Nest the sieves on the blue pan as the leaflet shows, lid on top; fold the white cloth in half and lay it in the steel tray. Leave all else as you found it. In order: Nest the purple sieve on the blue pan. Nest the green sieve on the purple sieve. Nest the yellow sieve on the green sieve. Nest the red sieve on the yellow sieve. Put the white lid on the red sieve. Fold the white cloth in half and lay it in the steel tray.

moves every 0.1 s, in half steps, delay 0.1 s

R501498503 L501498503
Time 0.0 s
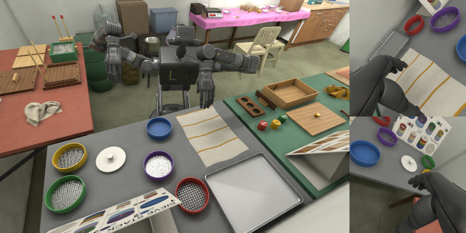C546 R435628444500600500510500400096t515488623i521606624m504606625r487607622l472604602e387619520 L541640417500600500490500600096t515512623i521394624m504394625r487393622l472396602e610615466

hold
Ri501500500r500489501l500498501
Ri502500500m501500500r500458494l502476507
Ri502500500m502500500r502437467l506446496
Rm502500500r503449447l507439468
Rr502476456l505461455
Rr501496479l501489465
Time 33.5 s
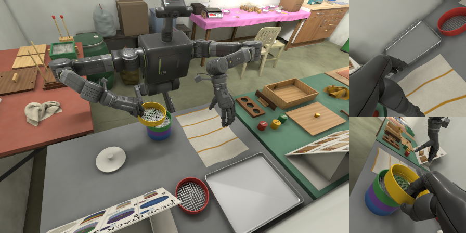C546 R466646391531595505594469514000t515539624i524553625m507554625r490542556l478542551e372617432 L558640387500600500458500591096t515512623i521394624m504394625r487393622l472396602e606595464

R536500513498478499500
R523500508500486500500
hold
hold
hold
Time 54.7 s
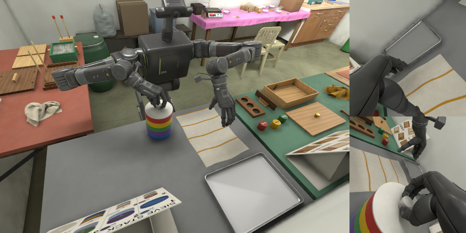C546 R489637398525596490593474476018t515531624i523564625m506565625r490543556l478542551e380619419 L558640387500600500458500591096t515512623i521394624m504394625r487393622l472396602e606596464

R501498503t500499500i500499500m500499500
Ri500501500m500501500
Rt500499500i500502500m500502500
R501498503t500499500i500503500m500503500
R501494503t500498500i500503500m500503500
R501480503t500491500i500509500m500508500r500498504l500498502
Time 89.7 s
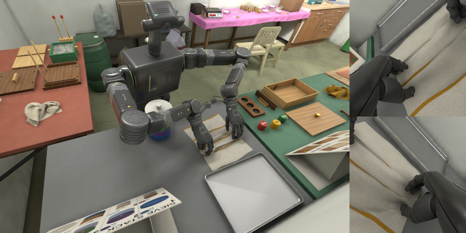C546 R546681373503600497559496420033t515536623i521584626m504584625r490541565l479540558e471615344 L586681400501600498462502592048t515461624i521399626m504397625r487397621l472400605e608620495

Lt500500499
Lt500502500
Lt500504500
Lt501503500
hold
L497506501t502500499
Lt501501500i500495498m500511500
Lt500501501i501508502m499511501
Lt500502501i502511503m498507502
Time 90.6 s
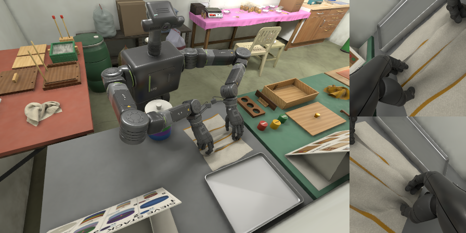C546 R546681373503600497559496420033t515536623i521584626m504584625r490541565l479540558e471615344 L586681400501600497462503592049t516462622i521398626m504399625r487397621l472400605e608620495

Lt500497501i503511503m499511500
Lt502492499i502511502m499511500
Li501511502m500511500
Lt503490497i500511501m500511498
Lt500499500i500511501m501511498
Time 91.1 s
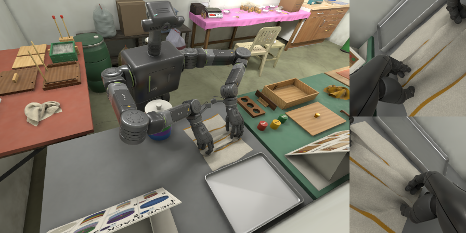C546 R546681373503600497559496420033t515536623i521584626m504584625r490541565l479540558e471615344 L586681400501600497462503592030t516458623i524410629m503414626r487397621l472400605e608620495

Lt499504501i500511501m501510498
Lt498506502i500511501m501508499
Lt499505501m500508499
Lt499503501m500508499
Li499510501m500508499
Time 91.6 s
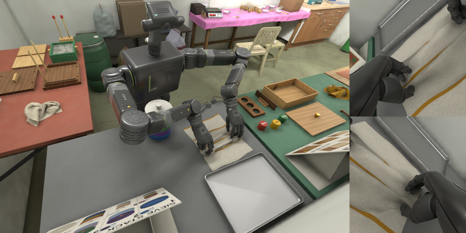C546 R546681373503600497559496420033t515536623i521584626m504584625r490541565l479540558e471615344 L586681399502600496462504592024t516459623i525414629m504427624r487398621l472400605e608620495

Lm500508499
Ri500498500m500498500 Li499510501m500507499
Ri501492500m499494501 Lm501508498
Ri502493501m499493501 Lt500499499m501508498
Ri502489499m499490498 Lt500501500m501508498
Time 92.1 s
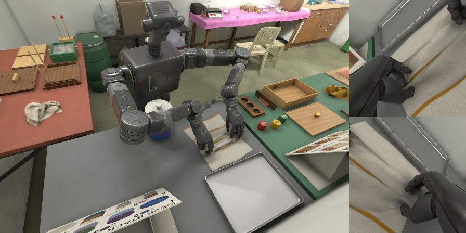C546 R546681373503600497559496420031t515536623i521581626m504582625r490541565l479540558e471615344 L586681399502600496462504592018t515460624i525416629m504439622r487398621l472400605e608620495

Ri500489498m500490497 Li500509500m500507497
Ri499489498m500490497 Li500509500m500507497
Ri499491499m501492499 Li500509500m500507497
Ri500492499m500493499 Li499508500m500507497
Ri500492498m500493499 Li499508500
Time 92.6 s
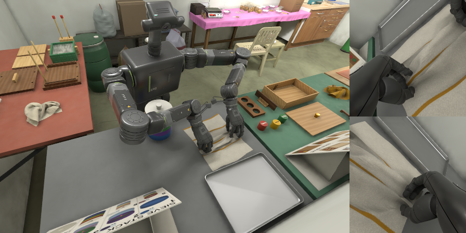C546 R546681373503600497559496420015t515536623i522565624m503567623r490541565l479540558e471615344 L586681399502600496462504592011t515461624i525421629m504451618r487398621l472400605e608620495

Ri499492498m500492498 Li499508500
Ri499492498m501493498 Li499509500
Ri499493498m501493498
Ri499493498m501493498
Ri499493497m500493498
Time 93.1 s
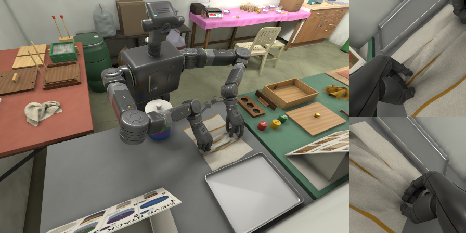C546 R546681373503600497559496420003t515536623i521553621m504556621r490541565l479540558e471615344 L586681399501600496462504592009t515462624i524422630m504455616r487398621l472400605e608620495

Ri499493497m500493497
Ri500493497m500493497
Rm500494497
hold
hold
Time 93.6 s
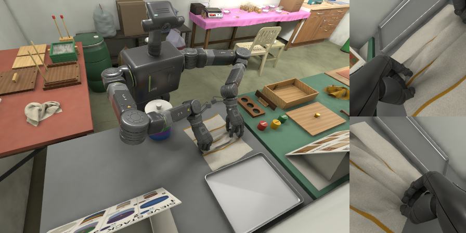C546 R546681372503600497559496420000t515535624i521548620m504548618r490541565l479540558e471615344 L586681399501600496462504592009t515462624i524422630m504455616r487398621l472400605e608620495

hold
hold
L494508508503500499500
L494508508499500497500
L494506508496500498500
L497506507498500499500t500499500
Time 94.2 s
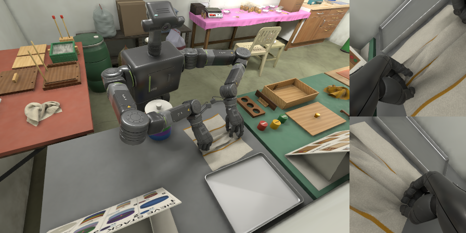C546 R546681372503600497559496420000t515535624i521548620m504547618r490541565l479540558e471615344 L586681400503600494462507592008t515462624i524423630m504455616r487398621l472400605e608621496

L496506505500500500500t500497499i500507499
Lt500495498i500507499
Lt500494497i499508499
Lt500498500
L496506505t499502501i499508500
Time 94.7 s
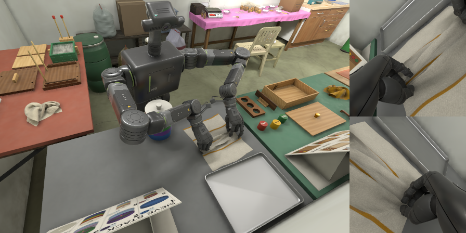C546 R546681372503600497559496420000t515534624i521548620m504547618r490541565l479540558e471615344 L586681400503600492462508592002t516457622i524426629m504455616r487398621l472400605e608621497

Lt499504502
hold
Lt499503501
Li499508499
Li499509499
Li498495500
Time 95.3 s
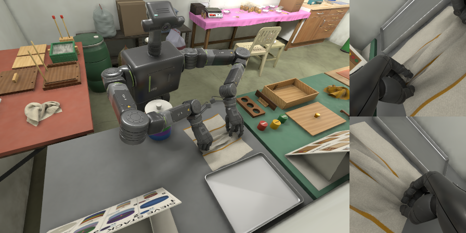C546 R546681372503600497559496420000t515534624i521548620m504547618r490541565l479540558e471615344 L586681400503600492462508592003t516459623i524427630m504455616r487398621l472400605e608621497

Li498511499
hold
Li499511499
Li499510499
Li499506499
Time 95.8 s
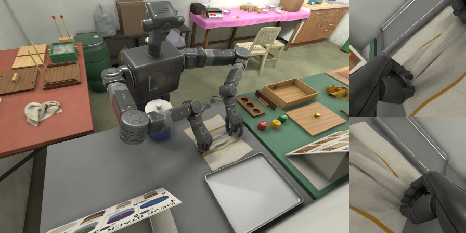C546 R546681372503600497559496420000t515534624i521548620m504547618r490541565l479540558e471615344 L586681400503600492462508592002t516460624i523431629m504455616r487398621l472400605e608621497

hold
hold
Li499509499
Li499510498
Li499508499
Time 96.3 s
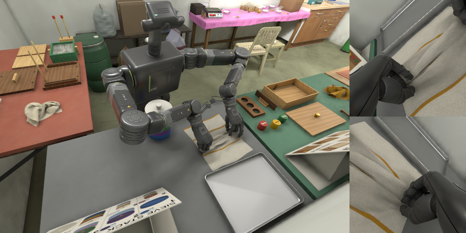C546 R546681372503600497559496420000t515534624i521548620m504547618r490541565l479540558e471615344 L586681400503600492462508592002t516460624i522431629m504455616r487398621l472400605e608621497

Li500506499
Li499508499
Li500506499
L498506506503500499500
L498506506499500497500i500502500
L496504505494500498500i500498500
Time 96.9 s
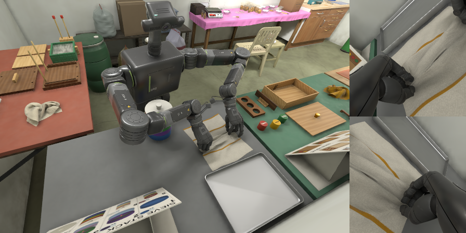C546 R546681372503600497559496420000t515534624i521548620m504547618r490541565l479540558e471615344 L586681400504600492462509592000t516460624i522438628m504455616r487398621l472400605e608621497

L495504507491500496500
L498502506491500496500i500499500
Li500497501
hold
Li500499500
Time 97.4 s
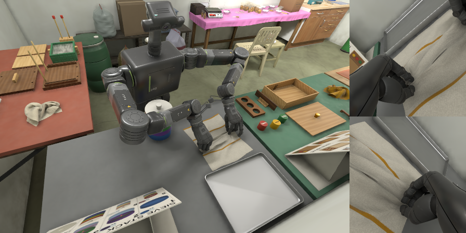C546 R546681372503600497559496420000t515534624i521548620m504547618r490541565l479540558e471615344 L585681400506599486463515591000t517459623i522436629m504455616r487398621l472400605e607622500

Li500504499
Li500506499
hold
Li499498500
Li499502499
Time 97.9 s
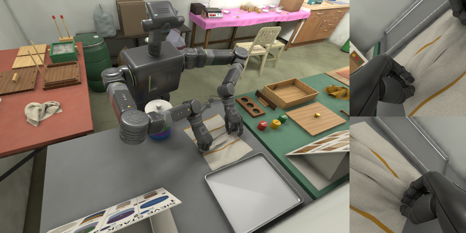C546 R546681372503600497559496420000t515534624i521548620m504547618r490541565l479540558e471615344 L585681400506599486463515591000t517459623i522439628m504455616r487398621l472400605e607622500

Li499503499
Li500506498
Li500506498
Li500506498
Li499506498
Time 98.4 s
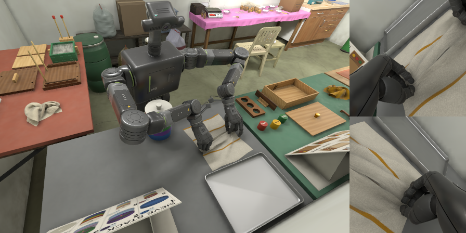C546 R546681372503600497559496420000t515534624i521548620m504547618r490541565l479540558e471615344 L585681400506599486463515591000t517459623i522442627m504455616r487398621l472400605e607622500

Li499506498
hold
Li500506498
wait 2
L497504503
hold
L497502503i499505498
Lt498502501
R495502502
R495500502 L499500502i500506498
R497498501 L498498504
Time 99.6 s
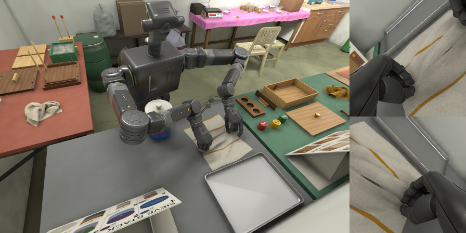C546 R546681372503600497559496420000t515534624i521547620m504546617r490541565l479540558e471615344 L585681400506599486463515591000t516460624i521445625m504455616r487398621l472400605e607622500

R497496501 L498494504t498503500
R497490501 L497490503t499502500i499504498
R497482501500500500500 L497484501
R498474499 L496476500i499503498
R497472501 L498470499i500503498
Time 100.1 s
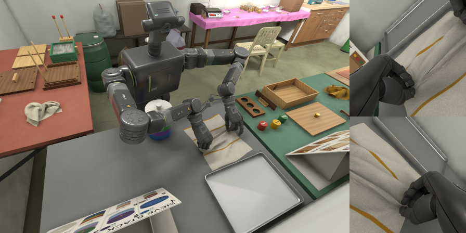C546 R546679373502600497559496420000t515532624i521545619m504545616r490541565l479540558e470614344 L585679400506599486462515591000t515463624i521449624m504455616r487398621l472400605e607622500

R496474500 L498472499t500499500i500504498e500484500
R497480501 L497480501i500504497
R498488499 L497488501i499504497
Li499504498
Li500504498
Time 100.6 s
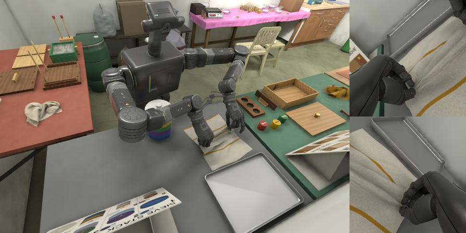C546 R546674373502600497559496420000t515532625i521545619m504545616r490541565l479540558e470611344 L585674400506599486462515591000t515464625i521451621m504455616r487398621l472400605e607619501

L498498499
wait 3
R497472501e497480501 L497472501
R497444501e495464502 L497444501
R497418501e493450506 L497418501
R497410501e488450503 L497410501
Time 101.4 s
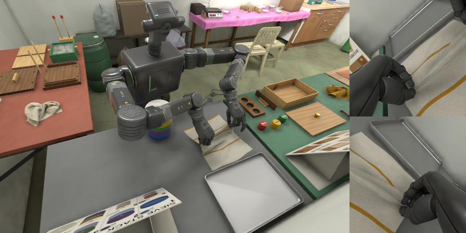C546 R546669373503600497559496420000t515532625i521545619m504545616r490541565l479540558e469608344 L586669400506599486462515591000t515465625i521451621m504455616r487398621l472400605e607617501

R499402497e487450505 L498402499
R498406495e490452509 L498406495
R502408486498502499500 L504408480498502499500
R505412474495502496500 L512414466496502498500
R510428461493504495500 L518428447496502498500
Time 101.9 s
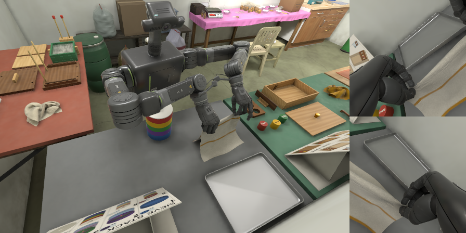C546 R546646371503600496559496419000t515532625i521545619m504545616r490541565l479540558e466595346 L586646399506599486463516592000t515465625i521452621m504455616r487397621l472400605e607610500

R514446447490506493500 L525444432496502498500
R517466440490508493500 L529464421494504498500
R519480436489506491500e490494498 L532478416493504497500
R519488436489506491500 L534488415493504497500
R517494435486508492500 L534494416493504497500
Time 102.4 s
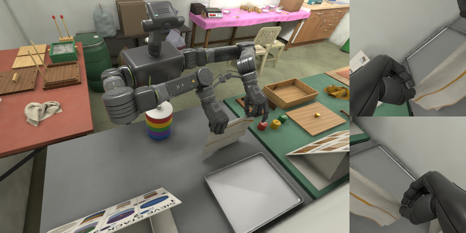C546 R551634358508599489555486417000t515532625i521545619m504545616r490541565l479540558e463591346 L593633381507598482466520592000t515465625i521452621m504455616r487397621l472400605e608606486

R515500445488506493500 L527500427493504497500e498494449
R512498457490504493500 L521498441e497494457
R504496476 L512496468496502498500
hold
hold
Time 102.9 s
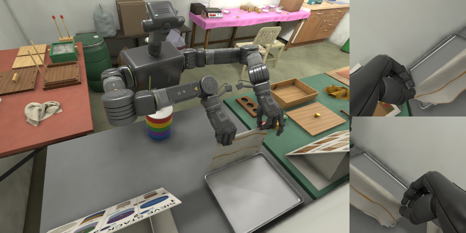C546 R555633345512597480550476417000t515531625i521545619m504545616r490541565l479540558e463592346 L600633364507597477469524592000t515465625i521451621m504455616r487397621l472400604e608605474

hold
hold
hold
hold
hold
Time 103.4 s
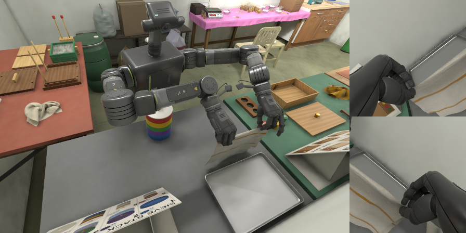C546 R555633345512597480550476417000t515531625i521545619m504545616r490541565l479540558e462592346 L600633364507597477469524592000t515465625i521451621m504455616r487397621l472400604e608605474

R497498501
hold
hold
hold
hold
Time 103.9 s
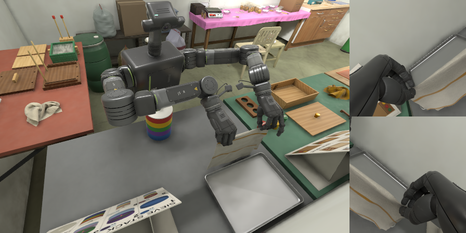C546 R555633345512597480550476417000t515531625i521545619m504545616r490541565l479540558e463592346 L600633364507597477469524592000t515465625i521451621m504455616r487397621l472400604e608605474

hold
hold
hold
hold
hold
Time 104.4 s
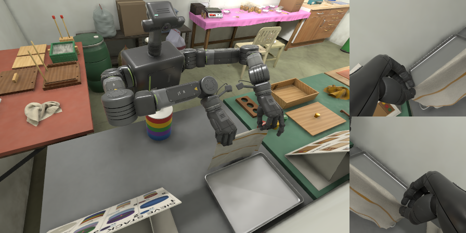C546 R555633345512597480550476417000t515531625i521545619m504545616r490541565l479540558e463592346 L600633364507597477469524592000t515465625i521451621m504455616r487397621l472400604e608605474

hold
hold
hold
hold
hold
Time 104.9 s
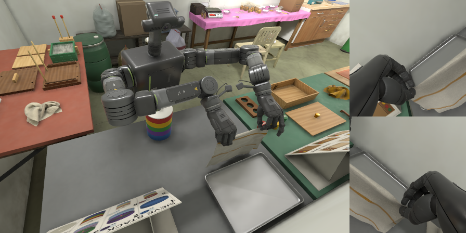C546 R555633345512597480550476417000t515531625i521545619m504545616r490541565l479540558e463592346 L600633364507597477469524592000t515465625i521451621m504455616r487397621l472400604e608605474

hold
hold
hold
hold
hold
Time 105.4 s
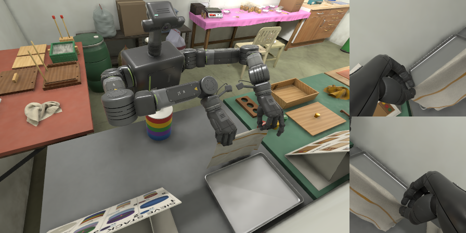C546 R555633345512597480550476417000t515531625i521545619m504545616r490541565l479540558e463592346 L600633364507597477469524592000t515465625i521451621m504455616r487397621l472400604e608605474

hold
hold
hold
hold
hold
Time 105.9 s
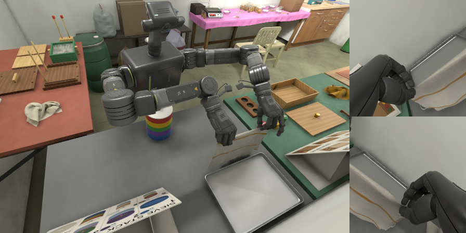C546 R555633345512597480550476417000t515531625i521545619m504545616r490541565l479540558e463592346 L600633364507597477469524592000t515465625i521451621m504455616r487397621l472400604e608605474

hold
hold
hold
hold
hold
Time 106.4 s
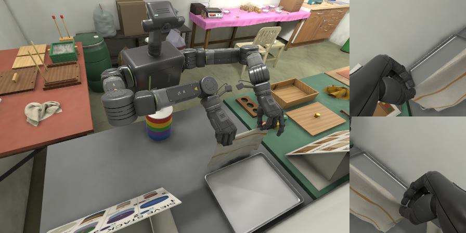C546 R555633345512597480550476417000t515531625i521545619m504545616r490541565l479540558e463592346 L600633364507597477469524592000t515465625i521451621m504455616r487397621l472400605e608605474

R500478496 L500480496
R503460488498502499500 L505462489499500497500
R506454476 L508456475
R510464465496500498500 L512462466498498499500
R515478454e505494504 L517476455498498499500
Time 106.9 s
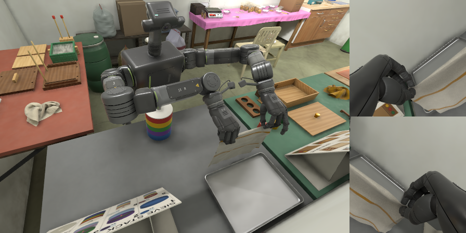C546 R556627342512597479549475416000t515531625i521545619m504545616r490541565l479540558e463590347 L601627362508597476469525592000t515465625i521451621m504455616r487397621l472400604e607603471

R518492449 L521492450
R517510451498500499500 L520512452496500498500
R516524457497500497500 L516524457
R513536464 L513534464496498498500e495510476
R509544469496500498500 L510542472
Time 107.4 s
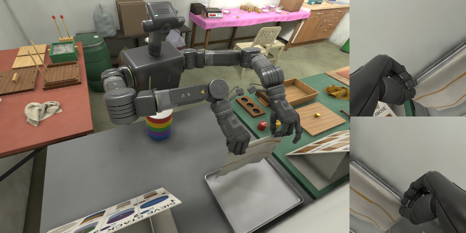C546 R562627330513596477549473417000t515531625i521545619m504545616r490541565l479540558e464592346 L607628350509596475469527591000t515465625i521452621m504455616r487397621l472400604e605603461

R504550480496500498500 L505546483496500498500
R500550496 L502550494496500498500
R493542512 L494540513
R485526524 L487526525
R487512520498500499500 L489512521
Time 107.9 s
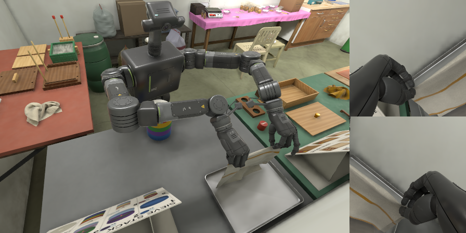C546 R563639327514596476549472417000t515531625i521545619m504545616r490541565l479540558e465599345 L608640346510596473468529590000t515465625i521452621m504455616r487397621l472400604e606608460

hold
hold
L498498499
hold
hold
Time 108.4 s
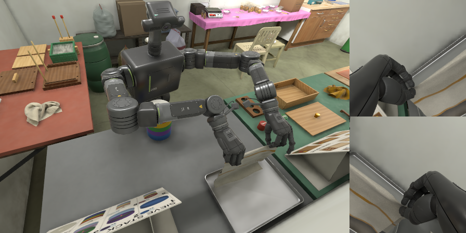C546 R562641329514596475549471418000t515531625i521545619m504545616r490541565l479540558e465600344 L607641348510596473468529590000t515465625i521452621m504455616r487397621l472400604e606609462

hold
hold
hold
hold
hold
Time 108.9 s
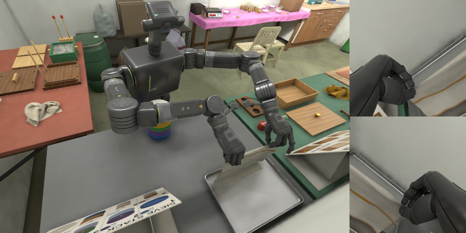C546 R562641329514596475549471418000t515531625i521545619m504545616r490541565l479540558e465600344 L607641349510596473468529590000t515465625i521452621m504455616r487397621l472400604e606609462

hold
hold
hold
hold
hold
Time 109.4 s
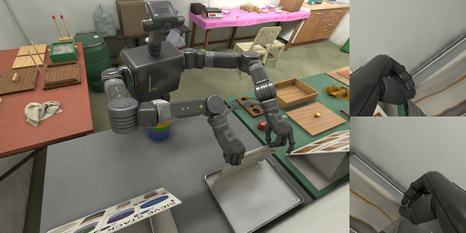C546 R562641329514596475549471418000t515531625i521545619m504545616r490541565l479540558e465600344 L607641349510596473468529590000t515465625i521452621m504455616r487397621l472400604e606609462

hold
hold
R492484508e497484503 L494484508
R489470515e496476505 L492470514
R489460521502500501500e496478505 L490458518503500499500
R489460521 L490458518
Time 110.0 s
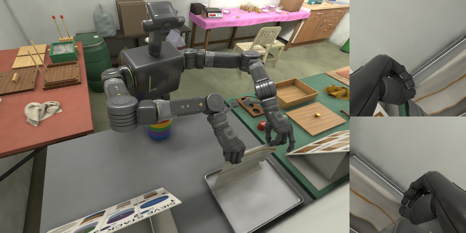C546 R561639330515596475549471418000t515531625i521545619m504545616r490541565l479540558e464597345 L607639350510596473468529590000t515465625i521451621m504455616r487397621l472400604e606608463

R489462521 L489460515502502501500
R490464519502500501500 L492464514
R490482513 L495480507
R492502508 L500500496e497492492
R496522498 L503518484e497498488
